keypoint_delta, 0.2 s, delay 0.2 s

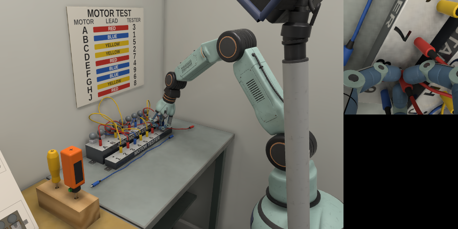R -45 537 1185, -29 95 14, -81 -32 49, 7, tips 0 -8 142, 12 5 133, -12 6 133. Base. Camera 587, 1 37 93, 100 -3 0

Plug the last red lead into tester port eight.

R500509500494497503506502496t500505498i488496492m513495490 B500500500
